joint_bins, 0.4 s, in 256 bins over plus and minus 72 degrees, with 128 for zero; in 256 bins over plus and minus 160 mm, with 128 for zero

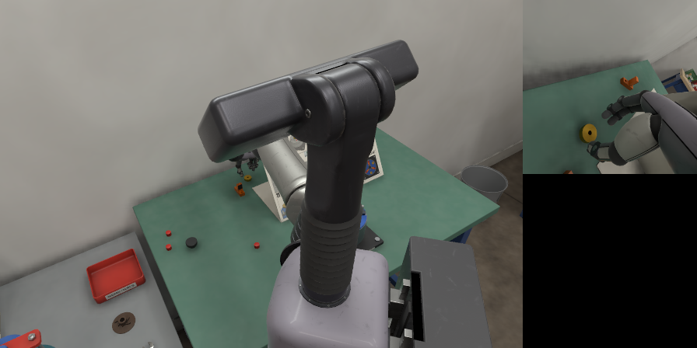R joints 104 58 12 46 -73 -59 106, 386 -652 897, 0 0 -100, -50 -87 0, 35, tips 13 16 104, 20 62 105, 5 63 105, -8 34 55. Torso joints 833. Base. Camera 34 296 1721, 23 -73 -64, -96 -26 -5

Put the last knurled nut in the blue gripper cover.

125 127 129 126 130 129 127 108 128 128 128 128 128 128 128 128 128 128 128 128 128 128 128 128
